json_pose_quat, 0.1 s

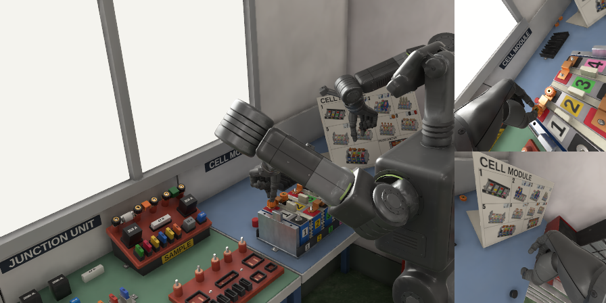R 408 -329 1054, 0 0 -100, 5 -100 0, 21, tips 15 22 124, 15 72 126, 6 44 74, -10 41 66, -22 39 59. L 445 90 994, 0 0 -100, -90 43 0, 1, tips 15 -35 124, 16 -58 126, 7 -44 74, -10 -40 66, -22 -39 59. Base. Camera -412 1020 1724, 68 -61 -41, -69 -72 -8
{"right": {"position": [0.408, -0.329, 1.054], "rotation": [0.002, -1.000, -0.023, 0.001], "gripper": 0.021, "thumb": [0.015, 0.022, 0.124], "index": [0.015, 0.072, 0.126], "middle": [0.006, 0.044, 0.074], "ring": [-0.010, 0.041, 0.066], "little": [-0.022, 0.039, 0.059]}, "left": {"position": [0.445, 0.090, 0.994], "rotation": [0.000, 0.535, -0.845, -0.001], "gripper": 0.001, "thumb": [0.015, -0.035, 0.124], "index": [0.016, -0.058, 0.126], "middle": [0.007, -0.044, 0.074], "ring": [-0.010, -0.040, 0.066], "little": [-0.022, -0.039, 0.059]}, "base": [0.000, 0.000, 0.000]}

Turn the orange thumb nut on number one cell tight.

{"right": {"position": [0.408, -0.330, 1.054], "rotation": [0.003, -1.000, -0.023, 0.001]}, "left": {"position": [0.445, 0.090, 0.993], "rotation": [0.001, 0.717, -0.697, -0.002], "thumb": [0.015, -0.035, 0.125], "index": [0.016, -0.059, 0.126], "middle": [0.007, -0.043, 0.074], "little": [-0.021, -0.039, 0.059]}}
